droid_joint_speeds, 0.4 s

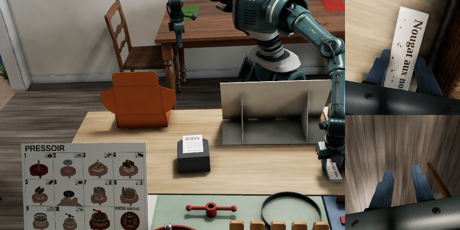R joints 76 71 -75 134 88 -95 80, 325 -262 212, 0 0 -100, 31 95 0, 30. L joints 45 80 -85 43 116 -72 14, 242 693 16, -17 -16 -97, -85 52 6, 40. Torso joints 424. Base. Camera 1228 1517 1021, -36 -77 -52, -88 47 -9

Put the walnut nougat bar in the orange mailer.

[0.00, 0.00, 0.00, 0.00, 0.00, 0.00, 0.00, 0.73, 0.12, 0.17, 0.06, 0.24, -0.14, -0.11, 0.13, 0.73, 0.000, 0.000, 0.000, 0.000]
